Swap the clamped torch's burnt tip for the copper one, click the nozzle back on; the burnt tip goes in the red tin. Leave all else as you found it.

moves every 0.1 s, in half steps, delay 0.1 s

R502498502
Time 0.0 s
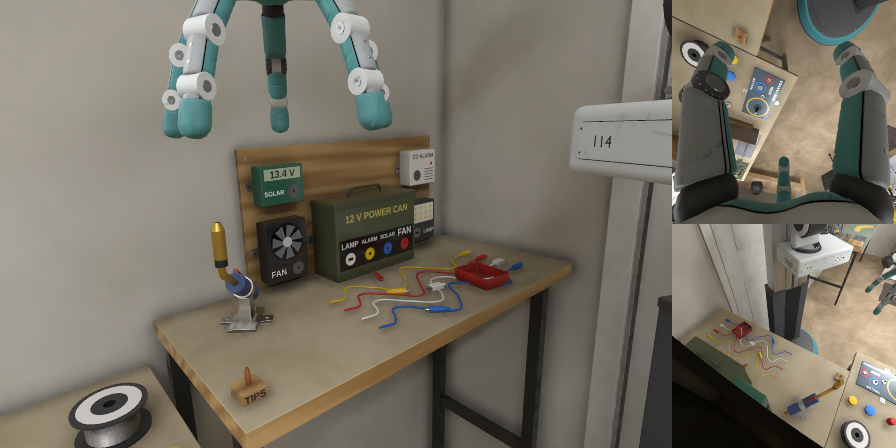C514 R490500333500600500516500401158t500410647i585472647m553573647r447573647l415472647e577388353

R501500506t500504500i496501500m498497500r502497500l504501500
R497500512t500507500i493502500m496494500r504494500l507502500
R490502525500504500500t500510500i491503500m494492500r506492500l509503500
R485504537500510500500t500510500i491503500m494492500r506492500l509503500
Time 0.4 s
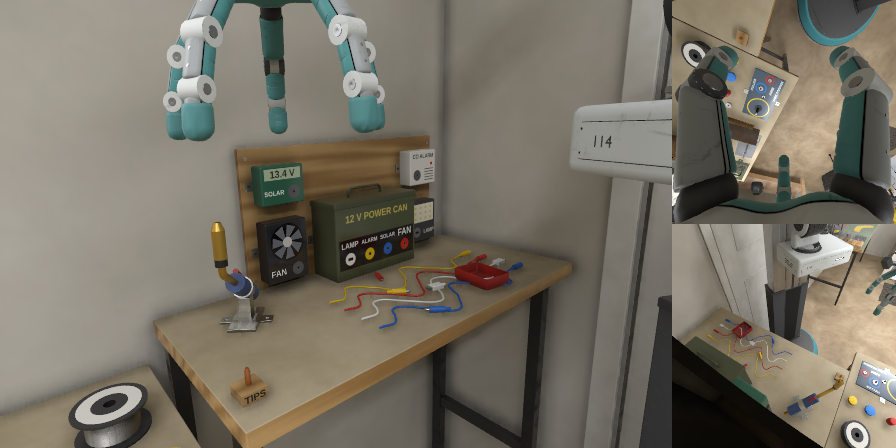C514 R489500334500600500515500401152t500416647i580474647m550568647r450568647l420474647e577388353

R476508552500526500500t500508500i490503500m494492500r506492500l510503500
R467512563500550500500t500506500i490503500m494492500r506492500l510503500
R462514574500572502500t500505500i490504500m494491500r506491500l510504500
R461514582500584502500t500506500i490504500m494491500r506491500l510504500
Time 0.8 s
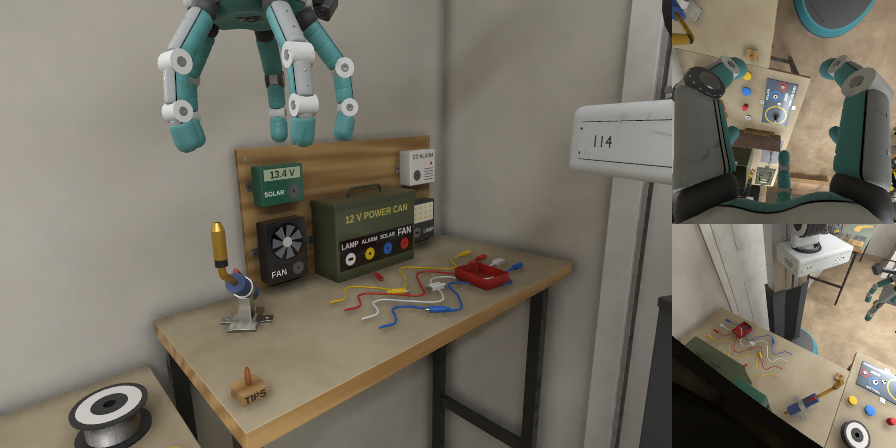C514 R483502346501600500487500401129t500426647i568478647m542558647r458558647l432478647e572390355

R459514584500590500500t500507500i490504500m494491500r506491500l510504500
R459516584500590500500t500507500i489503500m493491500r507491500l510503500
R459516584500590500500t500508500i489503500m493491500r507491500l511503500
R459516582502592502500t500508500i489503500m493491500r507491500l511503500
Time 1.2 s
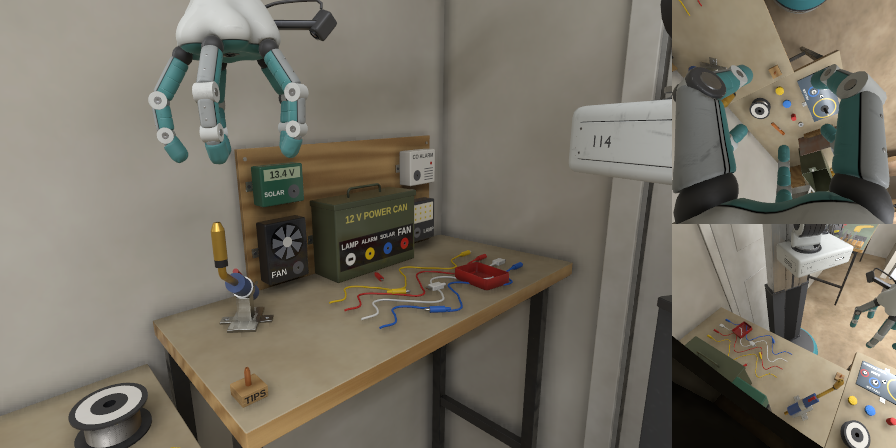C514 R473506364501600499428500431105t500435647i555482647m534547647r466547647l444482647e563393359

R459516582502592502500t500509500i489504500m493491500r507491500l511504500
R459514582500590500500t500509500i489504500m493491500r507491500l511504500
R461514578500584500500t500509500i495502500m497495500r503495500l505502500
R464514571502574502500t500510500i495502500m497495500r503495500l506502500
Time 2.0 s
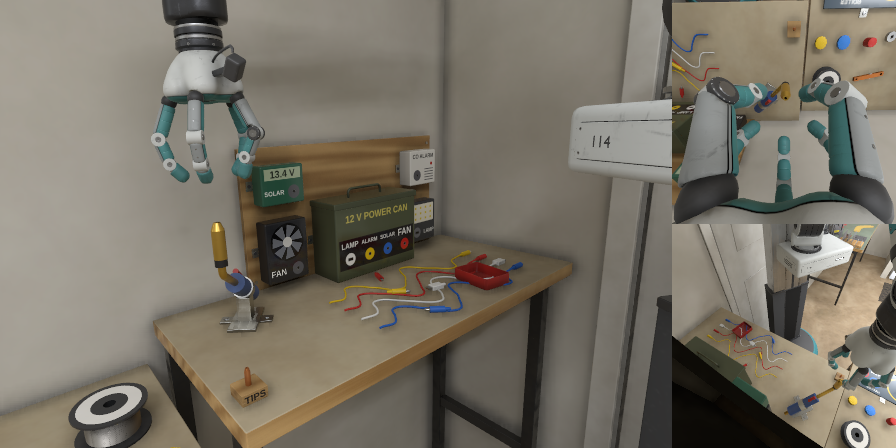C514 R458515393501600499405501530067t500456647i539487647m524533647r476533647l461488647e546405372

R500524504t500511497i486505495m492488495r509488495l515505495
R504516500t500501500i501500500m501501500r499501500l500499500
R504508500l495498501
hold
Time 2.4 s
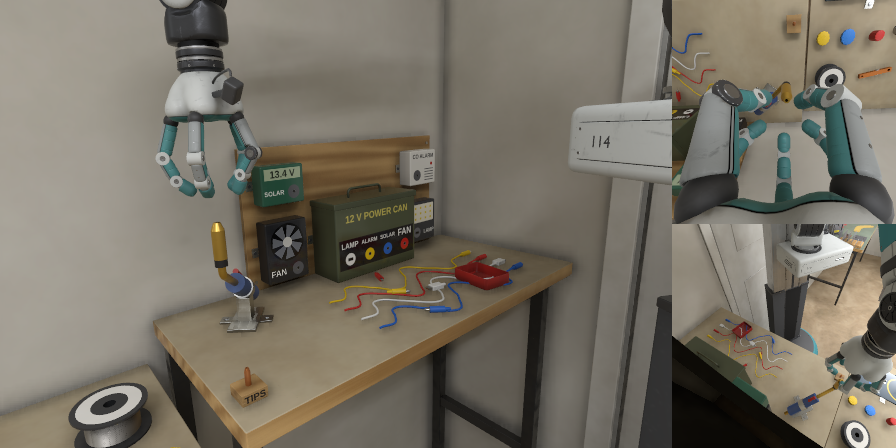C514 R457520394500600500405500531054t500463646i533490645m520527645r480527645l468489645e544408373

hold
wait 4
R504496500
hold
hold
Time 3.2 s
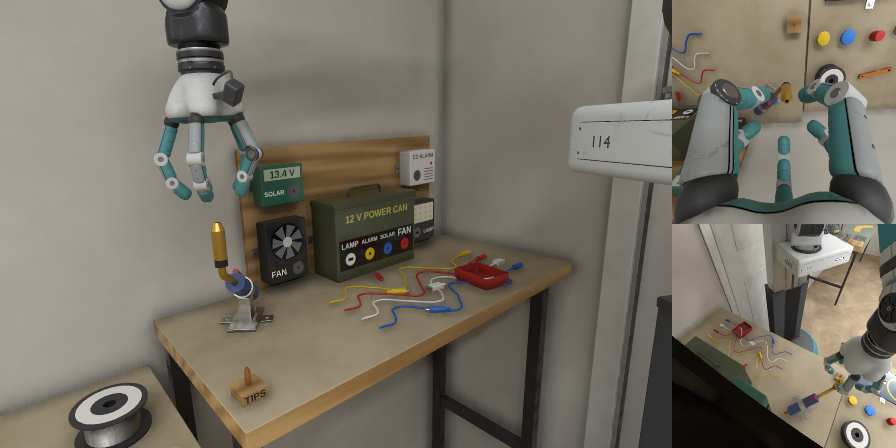C514 R457521394500600500405500531064t500460647i538488647m524532647r476532647l462487646e544408373

Ri499500500
R502506500t500504500i496501500m498497500r502497500l503501500
R502514498500500502500t500507500i493502500m495494500r504494500l506502500
R500528496t500510500i491503500m494492500r506492500l509503500
R500542496t500511500i489503500m493491500r507491500l510504500
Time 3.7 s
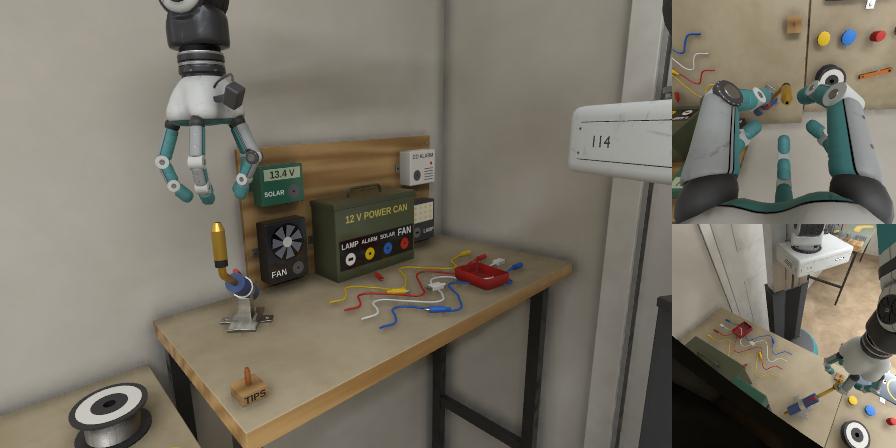C514 R457522394500600500405500531058t500464647i535489647m522530647r478530647l464488646e543408373

R500552498t500511500i489504500m493491500r507490500l511504500
R500552500t500511500i488504500m493490500r507490500l511504500
R500544500t500511500i488504500m493490500r507490500l511503500
R502534500t500505500i494502500m497495500r504495500l507502500
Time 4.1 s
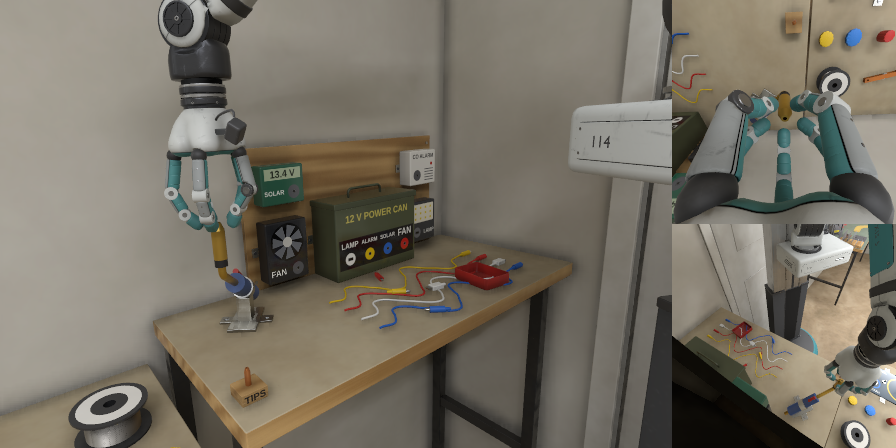C514 R457533393500600500405500531031t500477647i523493647m514519647r486519647l476492647e539413374

R502522500t500505500i495501499m497496499r503496499l505502500
R504514500t500503499i495501498m497496498r503496498l503501499
Rt500509495i486504492m491489492r508489492l511504493
Rt500512493i482506489m489485489r511485489l516505490
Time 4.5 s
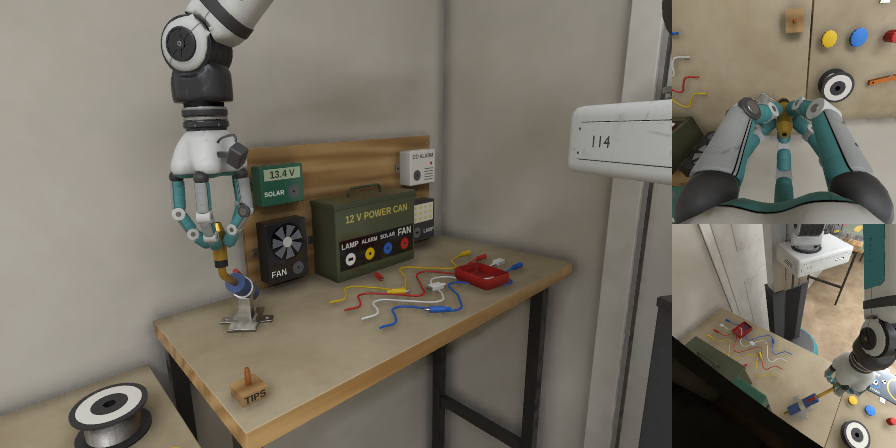C514 R457539393500600500405500531017t500484647i516495647m510514647r490514647l484495647e537415374

Rt500512493i482506489m489485489r511485489l515505490
Ri482507488m489484488r511484488l515505490
Rt500513493i481507488m489483488r512483488l516506490
Rt500513492i481508487r512482487
Rm488483487
hold
R502496502
hold
R502492502t500514492i480509486m488482487r512481486l517506489
R502486502t500516490i477510483m486479484r514479483l520507486
R502482500t500518488i474510481m485477481r515477481l522508484
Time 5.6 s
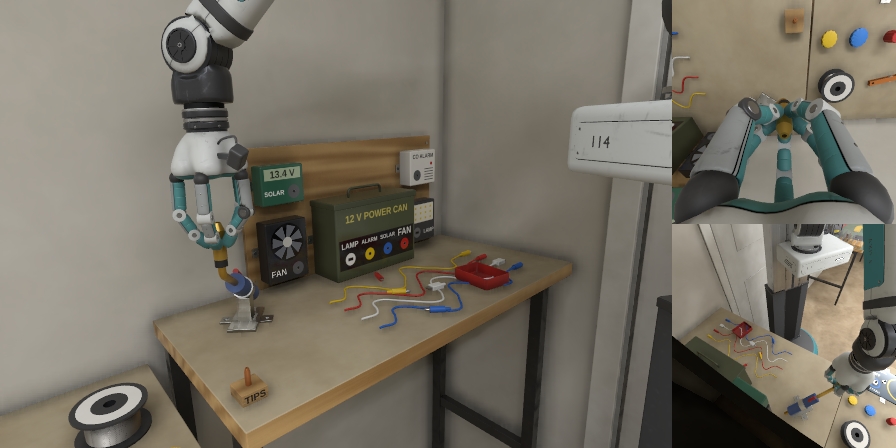C514 R457539393500600500405500531014t500486646i514495646m509512646r491513646l486495645e537415374

R502476500i474510480m484477480r516476480l523508483
R502470502
R502466502l522509484
R504462500
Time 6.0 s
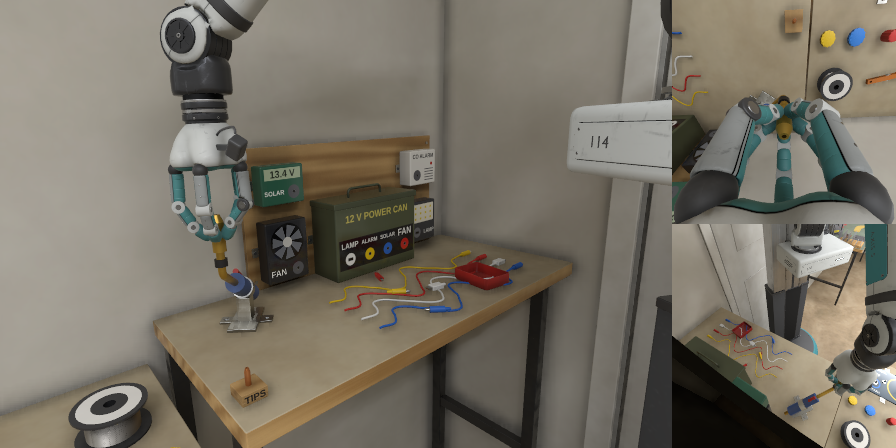C514 R457535393499600500405499531013t500486645i513495645m508512645r491512646l486495645e538414374

R502460500t500516490i477510483m487478483r515478482l520509486
R502458500t500513492i481509487m490481487r512482486l516507489
R502458500t500515490i478510484m488479484r514479483l519508486
R502470500t500518488i475511481m486477481r516477480l522509484
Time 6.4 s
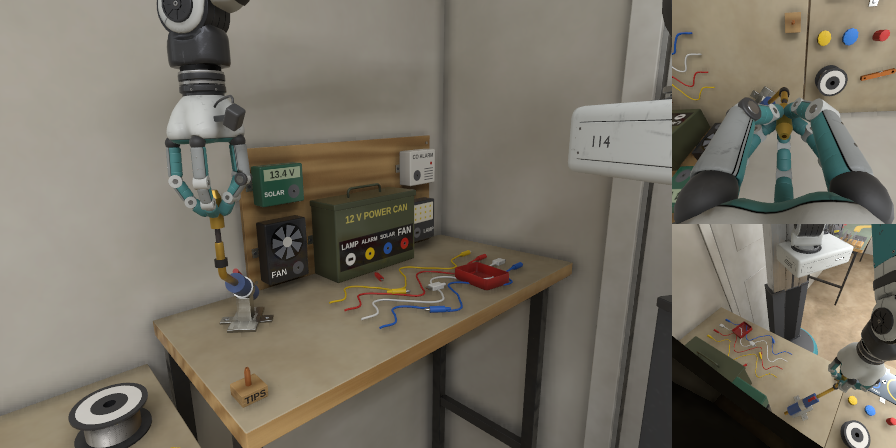C514 R457525393499600500405499531013t500486645i513495646m508512646r491512646l486495645e542409373

R502482500t500520486i473511478m484475478r518475477l524510481
R502490500t500520487
Rt500519487
Ri473512479m484474478l524510482
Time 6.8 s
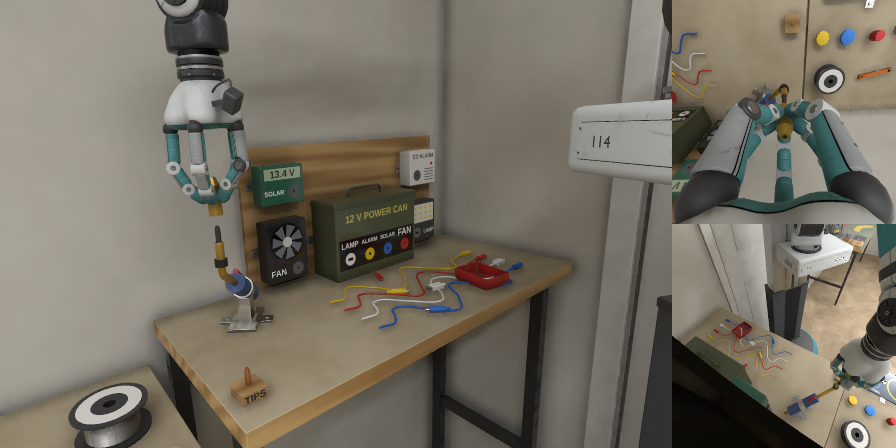C514 R457523393500600500405500531013t500486645i513495645m508512646r491512646l486495644e543409373

hold
Rt500518489i475511481m485476480r516476480l522510484
R504492500t500515490i478511484m487478483r514478483l519509487
R504484500500500498500t500514492i480510486m489480485r513480485l517509489
R508478501500502498500t500513492i481510487m490481486r512481486l515508490
R512480501500504500500t500512493i482509488m490482487r511482487l514508490
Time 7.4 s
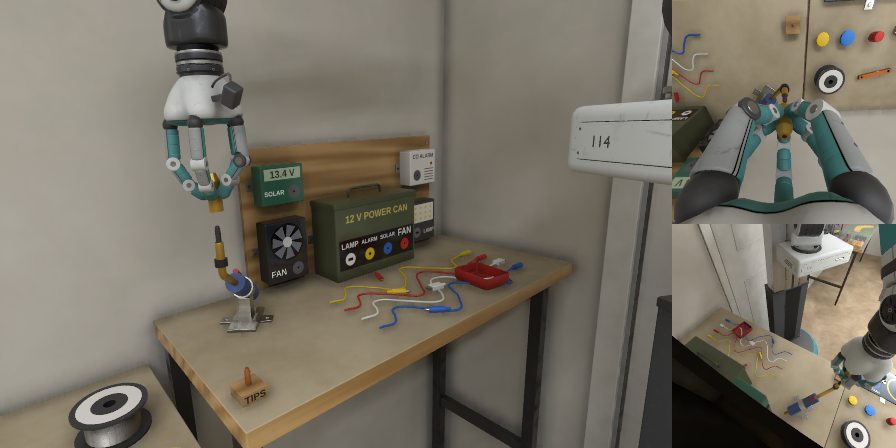C514 R457521393500600500405500531013t500486645i514496646m508512646r491512646l486495645e543408373

R520494502500508500500i483508489m491483488r511483488l514508491
R530514501500514500500t500511494m491483489l513507492
R538534503500528500500t500507496i489506493m495488493r507488492l507506495
R546548502500542500500
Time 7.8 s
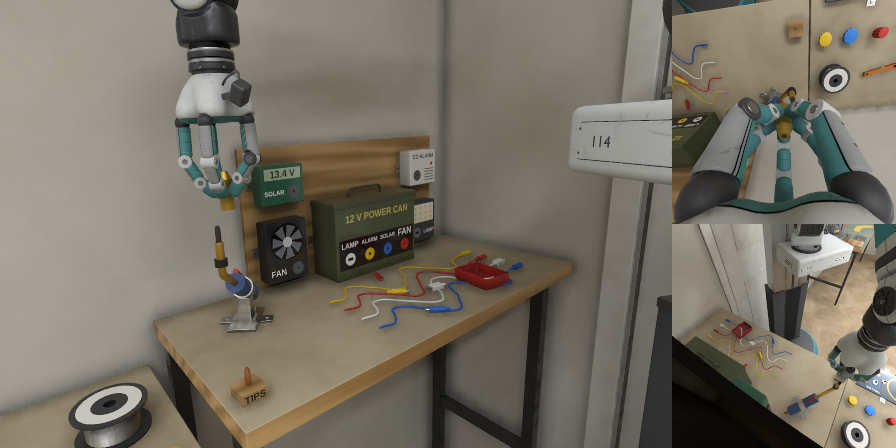C514 R462522393500600500408500540014t500486646i514496646m509512646r491512646l486495645e546406372

R556560503500556500500i490506493
R563570505500566500500i489506493r508488492l508506495
R565578504500570500500t500509495i487507492m493487492r509486491l510506494
R560584503502572500500t500510495i485507491m492485491r510485490l512506493
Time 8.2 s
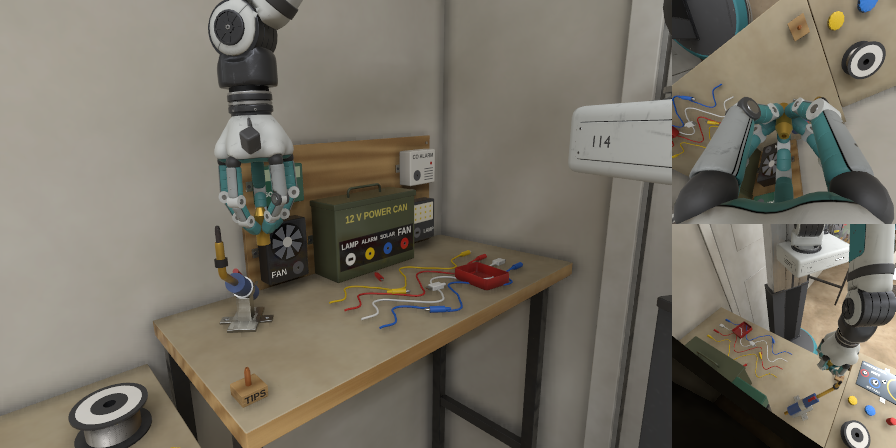C514 R474536394501600500434501575014t500485646i514496646m509512646r491512646l485496645e547405374

R552588502502574500500t500511494i484507490m492485490r510484489l512507492
R542592502500572500500
R532588503500566502500
R522580502500558502500
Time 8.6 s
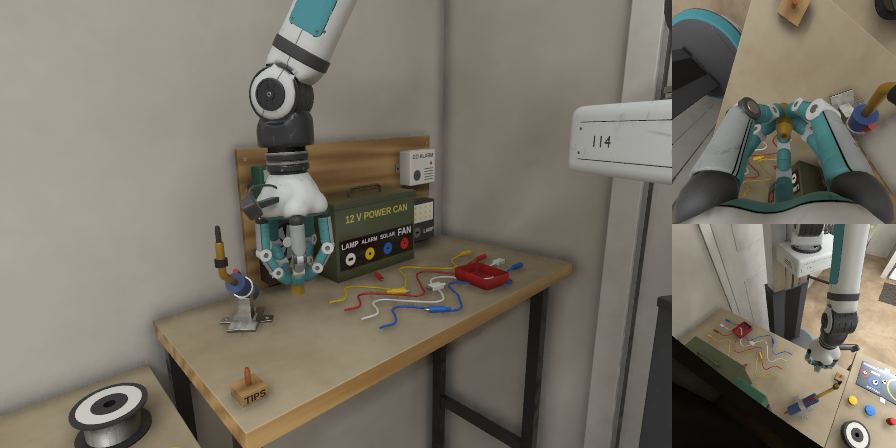C514 R484557395501600500483500599014t500485646i514496646m509512646r491512646l485496645e542410377

R514568501500546500500
R508560499500532500500
R504550500500518500500
R502538500500508502500
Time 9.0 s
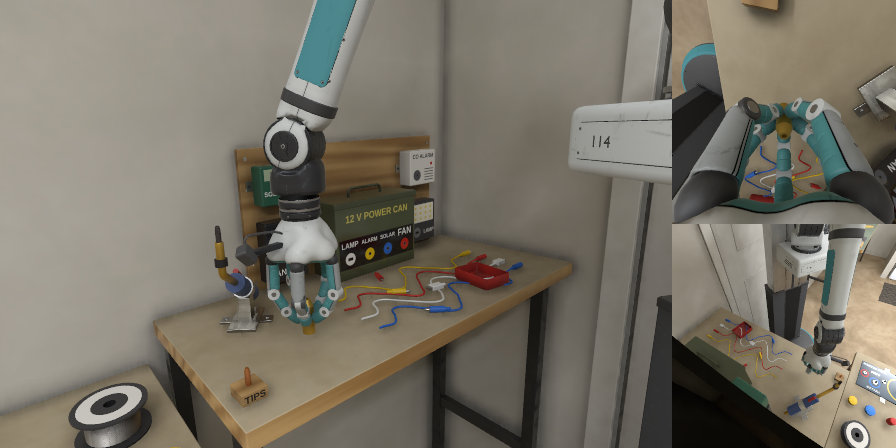C514 R487572395501600500514500599014t500485646i514496646m509512646r491512646l485496645e535419380

R502526500t500509495i487507492m493487492r509487491l509506495
R504518500t500507497i490506494m495489494r507489493l506505497
R502512500t500507496m495489493
R500506500l507505496
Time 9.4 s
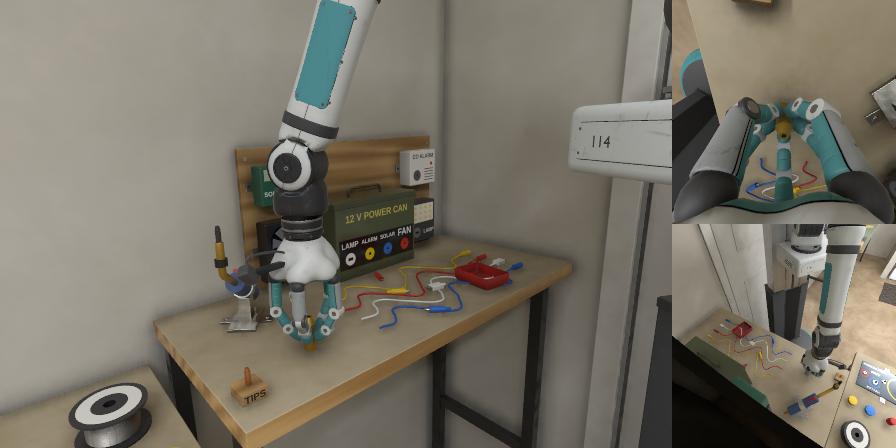C514 R487578395500600500516500599014t500485646i514496646m509512646r491512646l485495645e532424381

R502504500i489506493m494489493r507488492l508505495
Rt500509495i487506492m493487492r508487491l510506494
Rt500510494i485507491m492486491r510485490l511506493
Rt500511494i485507490m491485490r510485489l512506493
Rt500508496i488506493m493489493r508488492l509505495
Rt500503499i496502498m498496498r503496498l503502499
Rt500499500i501500500m501500500r499500500l499500500
Rm501500500
Rt500499500i501500500m501500500r499500500l499500500
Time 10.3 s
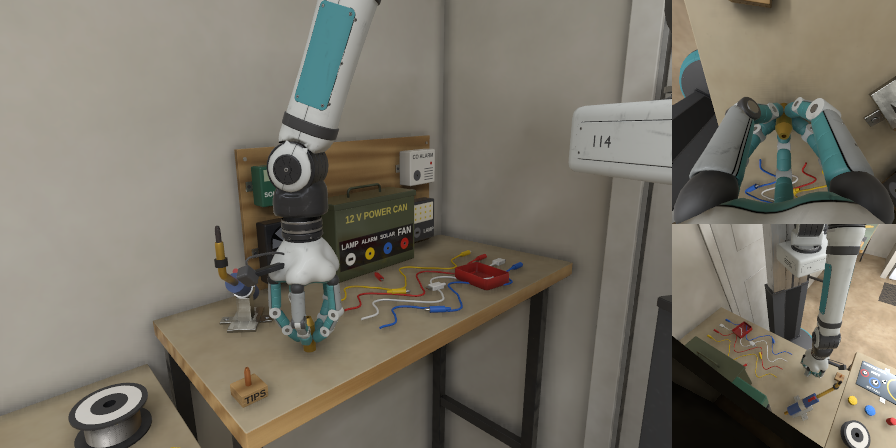C514 R487578395500600500516500599016t500484646i515495646m509513646r491513646l485495645e531425381

Rt500499500m500501500r500501500l499500500
Rt500497500i503499500m501502500r499503500l497499500
Rt500492500i508497500m504507500r496506500l492498500
Rm504506500r496506500l493498501
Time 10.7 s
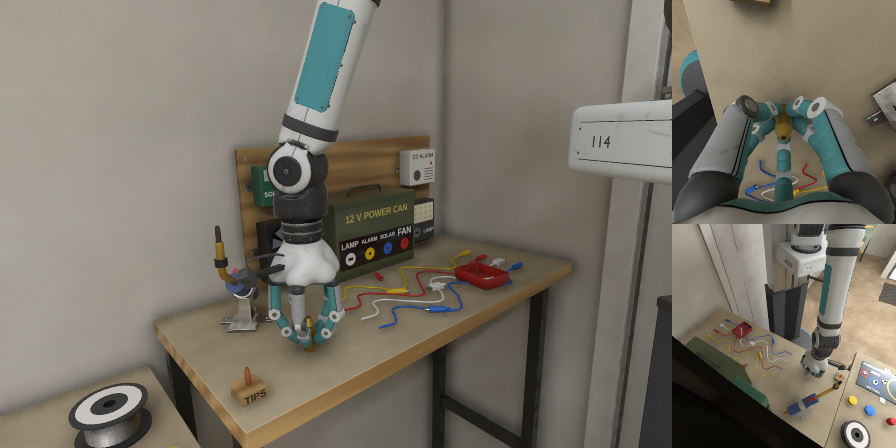C514 R487578395500600500516500599020t500482646i517494646m511514646r489515646l482494645e531425381

hold
hold
hold
hold
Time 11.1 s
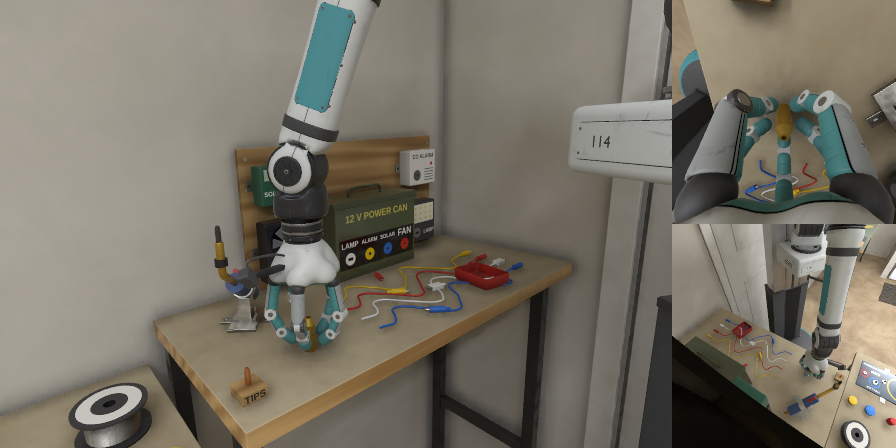C514 R487578395500600500516500599033t500475646i524492646m514520646r486520646l476493646e531425381

R502492500
R502482500
R502468500500504500500
R502452500500510500500
R502436500500522500500
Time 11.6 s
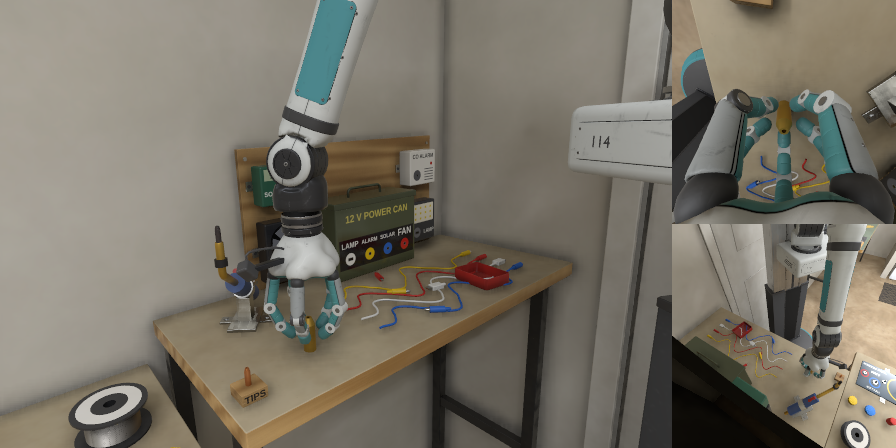C514 R487575395500600500517500599033t500475646i524492646m514520646r486520646l476493646e533422380

R502420500500538500500
R502406500500554500500
R500398500500564498500
R498396500500566498500
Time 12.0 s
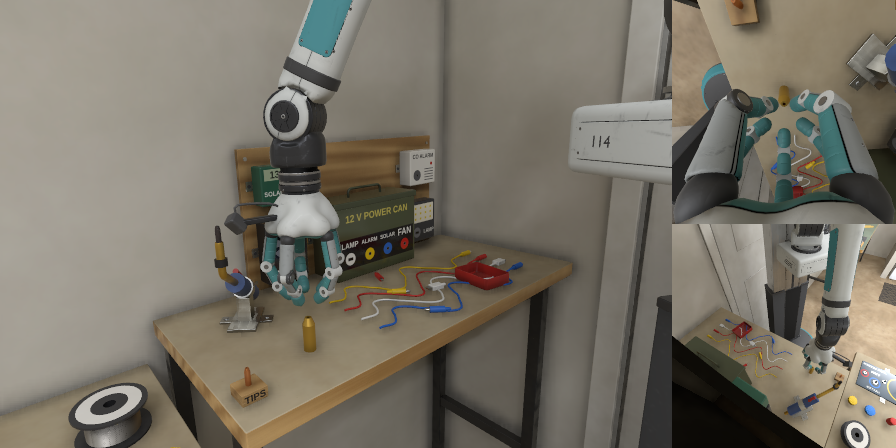C514 R487558395499600500543500590033t500475646i524492646m514520646r486520646l476493646e542411378

R490398501500566500500
R474408498500564500500
R456422498500562500500
R436442498500560498500
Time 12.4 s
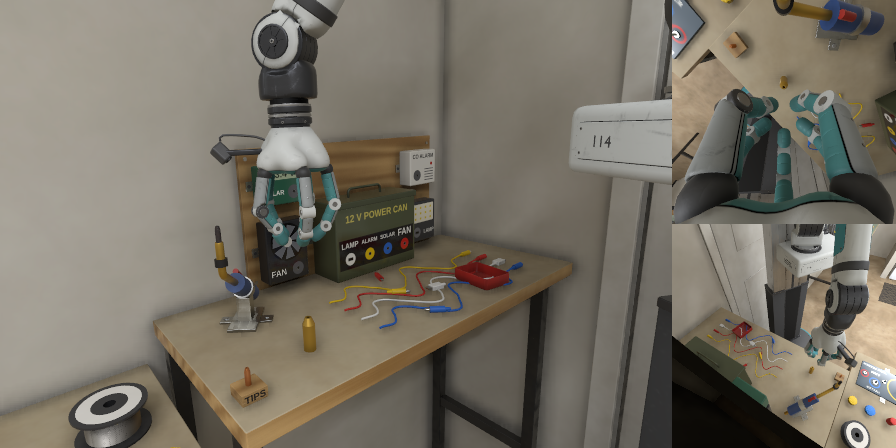C514 R484536395500600500581500559033t500475646i524492646m514520646r486520646l476493646e552401374

R423458497500558498500
R423472497500552500500
R433480496500546502500
R446492497500536502500
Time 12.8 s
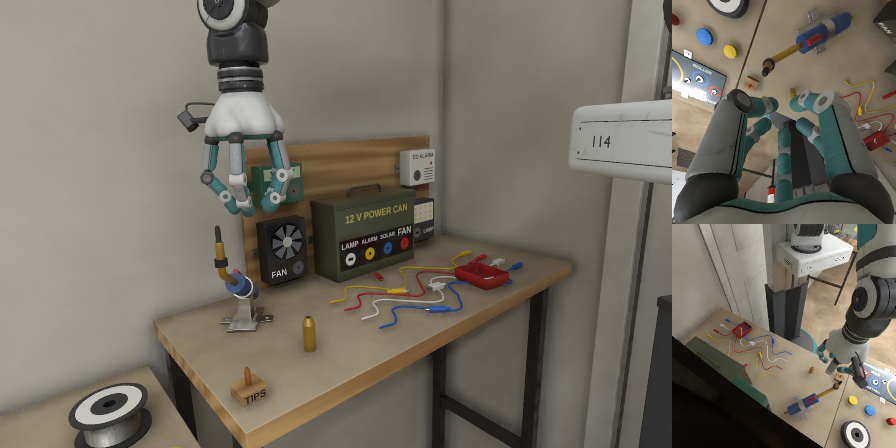C514 R468527394501600500598499519033t500475646i524492646m514520646r486520646l476493646e548404373

R456504498500526500500
R472522498500518500500
R486536499500512502500
R496538500
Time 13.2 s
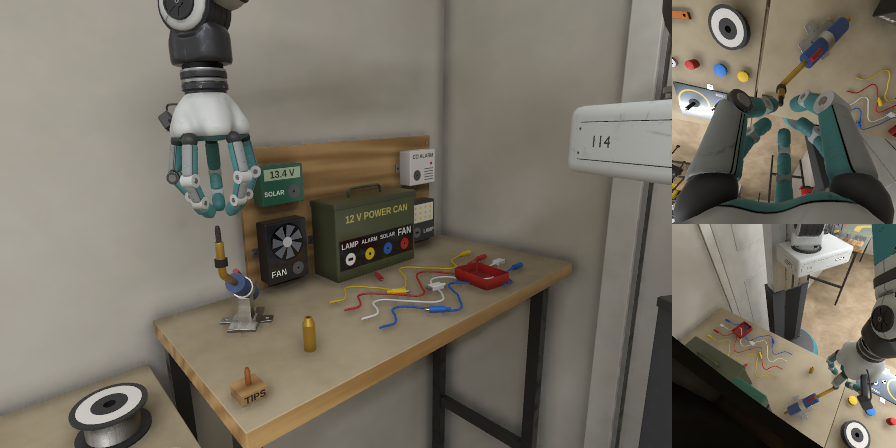C514 R457529393501600500600499496033t500475646i524492646m514520646r486520646l476493646e540411373

R500532500
R502524500500500500500
R502514500
hold
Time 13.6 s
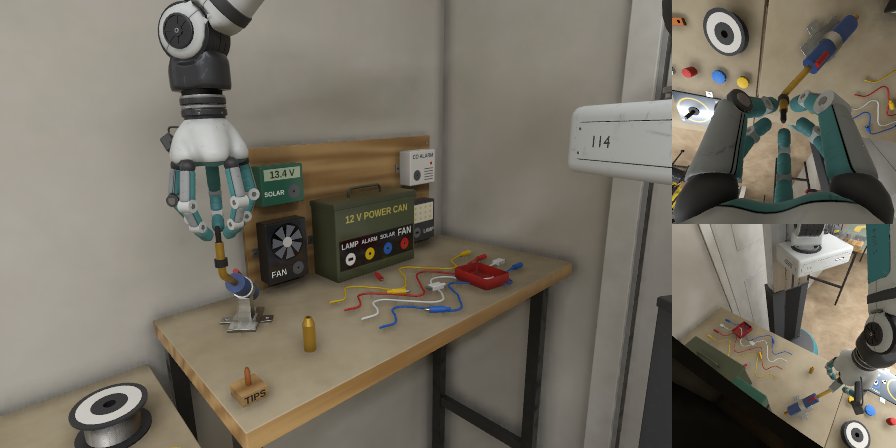C514 R457535393500600500600500495033t500475646i524492646m514520646r486520646l476493646e538414374

hold
hold
R502500502t500503500i497501500m499498500r502498500l503501500
R502500502500498502500t500504500i496502500m498497500r502496500l504501500
R502500502t500504500i496502500r502496500l504501500
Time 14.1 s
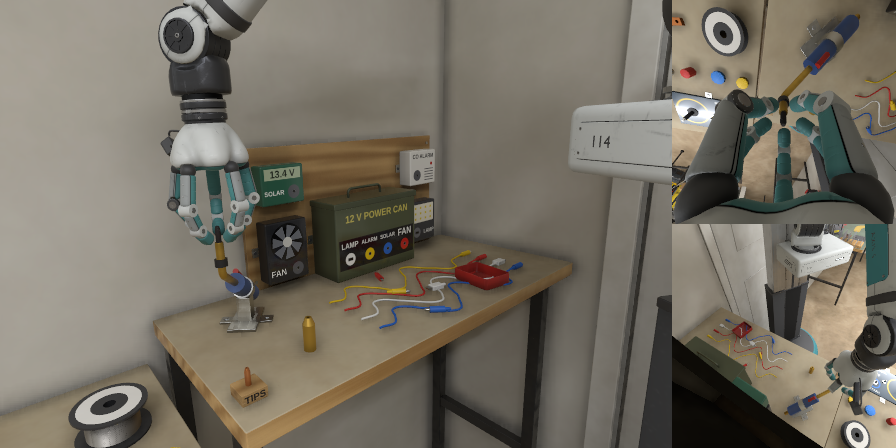C514 R457536393500600500600500495031t500477646i523492646m514519646r486519646l477493646e538414374

R502498502500498500500t500504500i496502500m497497500r503496500l505501500
R502498500500498500500t500504500i495501500m497497500r503496500l505501500
R502498500500498500500t500504500i495501500m497496500r503496500l505501500
R502498500500498500500t500504500i495501500m498496500r503496500l505502500
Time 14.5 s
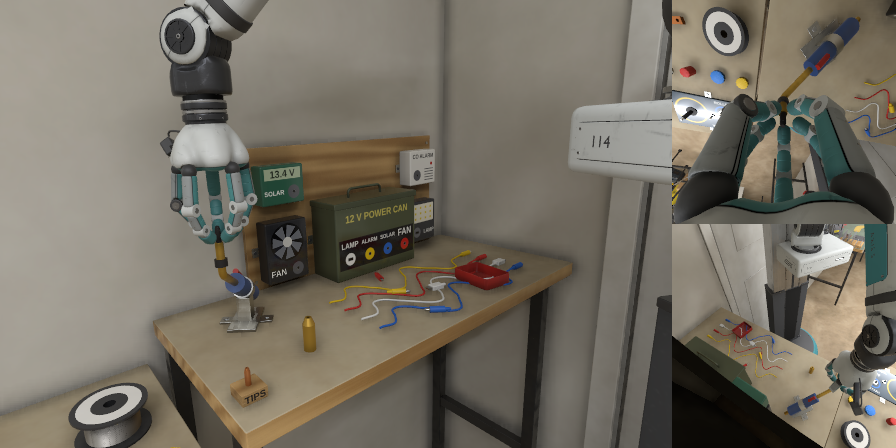C514 R457536393500600500600500497021t500482646i518494647m511516646r489515647l483494647e538414374

R502498500500498500500t500504500i495502500m498496500r503496500l505502500
R502498500500496500500t500504500i495502500m497496500r503496500l505502500
Rt500504500i495502500m497496500r503496500l505502500
R502500500500492500500t500504501i495502500m497496500r503496500l505502500
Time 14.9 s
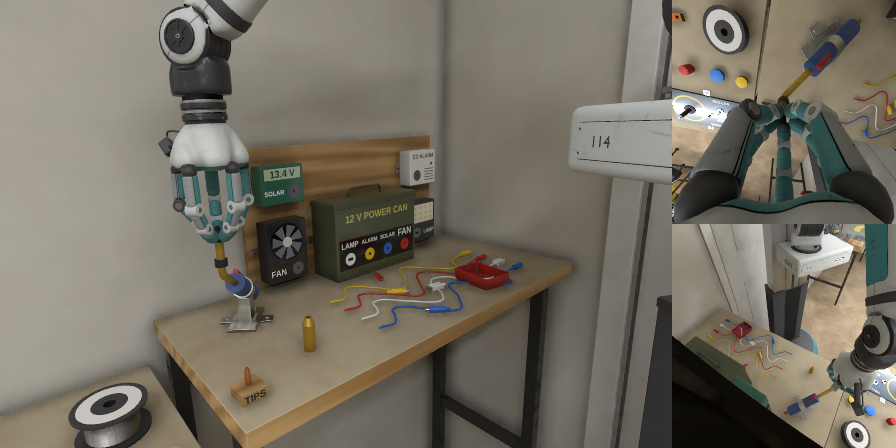C514 R457536393500600500600500499011t500487646i512496647m508511647r492511647l488496647e538414374

R502500500500484500500t500505500i494502499m497496499r504495499l506502499
R502498502500472502500t500506499i492502501m496495499r505494501l502500498
R502498502500460502500t500501499m496494501r503497500l501500499
R504498502500436500500t500503499i495502497m498496500r503495497l505501498
